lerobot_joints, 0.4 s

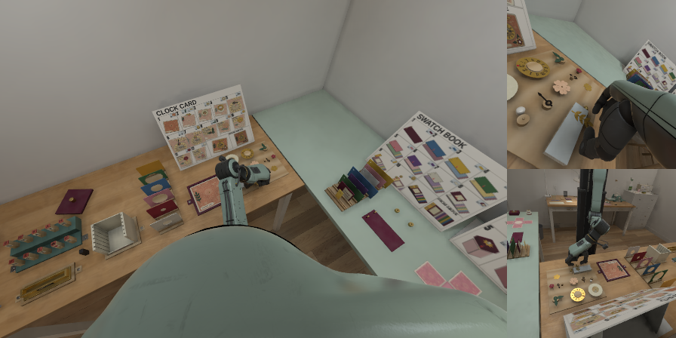R joints 7 6 103 -37 -94 64, 537 -174 29, 1 -4 -100, 20 -98 4, 20, tips 22 29 128, 23 83 130, 8 53 90, -14 49 80. Torso joints 664. Base. Camera 98 -21 832, 53 -17 -83, -30 -96 0
{"j1.pos": 6.8, "j2.pos": 5.9, "j3.pos": 103.3, "j4.pos": -36.8, "j5.pos": -93.8, "j6.pos": 63.9, "grip.pos": 17, "thumb_x.pos": 21.8, "thumb_y.pos": 29.3, "thumb_z.pos": 128.4, "index_x.pos": 22.6, "index_y.pos": 83.2, "index_z.pos": 130.4, "middle_x.pos": 8.0, "middle_y.pos": 52.9, "middle_z.pos": 89.8, "ring_x.pos": -13.7, "ring_y.pos": 48.5, "ring_z.pos": 79.8, "t1.pos": 664.1, "forward.pos": 0.0, "left.pos": 0.0, "turn_left.pos": 0.0}

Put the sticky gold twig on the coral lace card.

{"j1.pos": 6.9, "j2.pos": 5.8, "j3.pos": 102.2, "j4.pos": -36.9, "j5.pos": -93.0, "j6.pos": 64.9, "grip.pos": 17, "thumb_x.pos": 21.7, "thumb_y.pos": 29.3, "thumb_z.pos": 128.4, "index_x.pos": 22.5, "index_y.pos": 83.1, "index_z.pos": 130.4, "middle_x.pos": 8.0, "middle_y.pos": 52.9, "middle_z.pos": 89.9, "ring_x.pos": -12.9, "ring_y.pos": 48.2, "ring_z.pos": 79.4, "t1.pos": 664.1, "forward.pos": 0.0, "left.pos": 0.0, "turn_left.pos": 0.0}
